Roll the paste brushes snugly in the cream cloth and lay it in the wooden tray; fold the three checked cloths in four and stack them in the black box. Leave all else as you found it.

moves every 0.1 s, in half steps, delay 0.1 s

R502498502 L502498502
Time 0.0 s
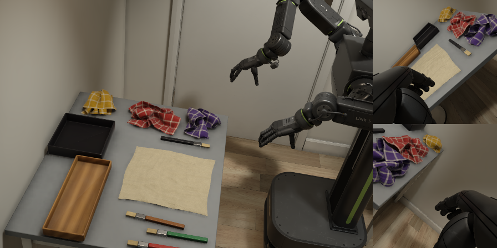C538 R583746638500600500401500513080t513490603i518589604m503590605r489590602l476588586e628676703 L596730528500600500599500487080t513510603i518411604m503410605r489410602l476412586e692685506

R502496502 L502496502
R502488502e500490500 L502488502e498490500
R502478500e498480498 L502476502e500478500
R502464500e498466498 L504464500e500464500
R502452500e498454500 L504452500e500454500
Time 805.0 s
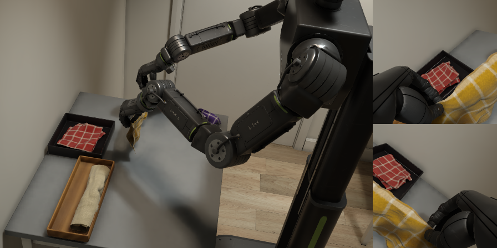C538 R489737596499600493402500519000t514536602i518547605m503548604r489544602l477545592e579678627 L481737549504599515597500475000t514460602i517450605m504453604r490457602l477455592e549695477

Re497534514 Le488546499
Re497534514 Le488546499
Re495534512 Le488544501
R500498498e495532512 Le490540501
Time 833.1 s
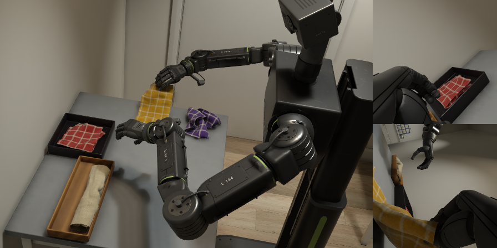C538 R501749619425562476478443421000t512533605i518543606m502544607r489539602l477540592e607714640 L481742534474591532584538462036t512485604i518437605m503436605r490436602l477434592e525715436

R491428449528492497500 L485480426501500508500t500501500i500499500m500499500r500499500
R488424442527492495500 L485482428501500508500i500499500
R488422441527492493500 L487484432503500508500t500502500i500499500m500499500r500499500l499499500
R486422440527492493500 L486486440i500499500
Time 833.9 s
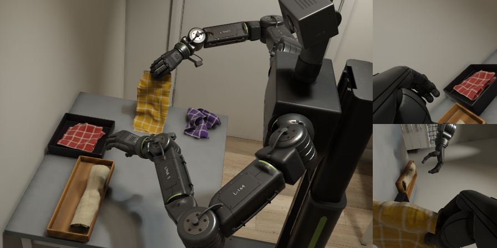C538 R496727603430571490483470406000t511533605i518543606m502544607r489539602l477540592e601693647 L476737515467588534581545463040t512487604i518434605m503434605r490434602l477432592e533709419

R473430451524496496500 L494494479502502504500i500499500m500499500r500499500l500499500
R469432453524496496500 L494496481i500499500r500499500
R466436454524496496500 L496496483502504502500t501501500i500499500m500499500r500499500
R462442456524496496500 L497496486502504502500i500499500r500499500
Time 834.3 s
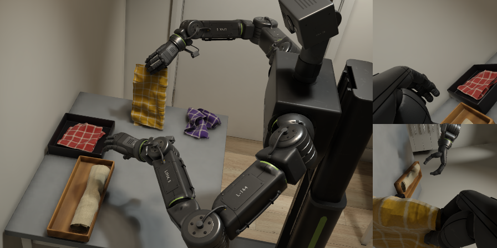C538 R492716595432573497486483403000t511533605i518543606m502544607r489539602l477540592e593695647 L475737512466587535580547462042t512488604i518433605m503433605r490433602l477431592e535707417

R460446458522496498500 L497496488502504504500
R458452460518498498500
R456456461514500499500 L501498494500502502500
R453462465510500499500 L502500496500502500500
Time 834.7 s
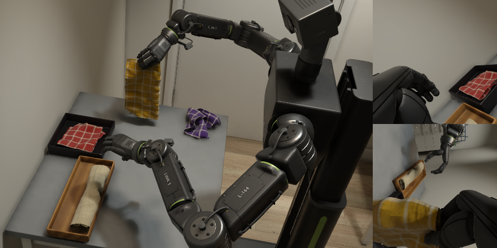C538 R485708589433575504487495401000t511533605i518543606m502544607r489539602l477540592e579699643 L474736510465586536578548461043t513488604i518433605m503433605r489432602l477431592e536707415

R449466467508500501500 L502500496
R445472468506500501500 L502500496500502500500
R441478470506500501500
R437486470 L502498498500502500500
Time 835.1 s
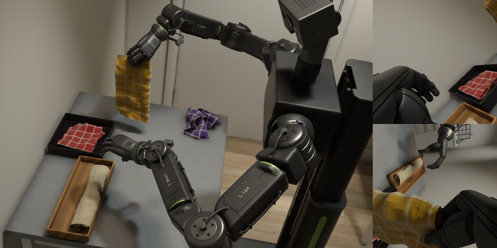C538 R477703584434575508487499401000t511533605i518543606m502544607r489539602l477540592e567699638 L474736510465586537578548460043t513488604i518433605m503433605r489432602l477431592e537706414

R433490469
R429494467
R427496467
R429496471
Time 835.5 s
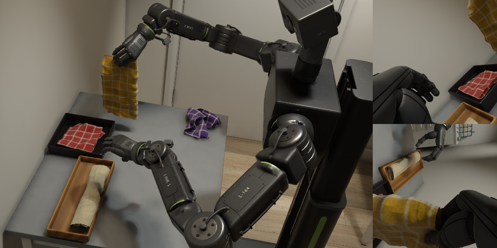C538 R466702579434575509488500401000t511533605i518543606m502544607r489539602l477540592e556699631 L474736510466586537578548460043t513488604i518433605m503433605r489432602l477431592e537706414

R434496475
R442498480
R447500485
R453502489
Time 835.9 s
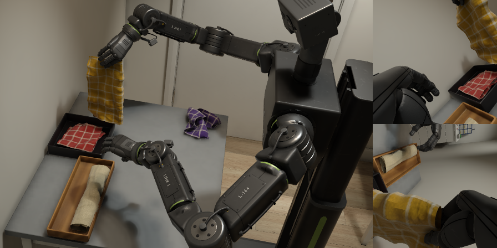C538 R456702576434575509487500401000t511533605i518543606m502544607r489539602l477540592e547698623 L474736510466586537578548460043t513488604i518433605m503433605r489432602l477431592e537706414

R457504492
R460508494
R464510494
R468510495
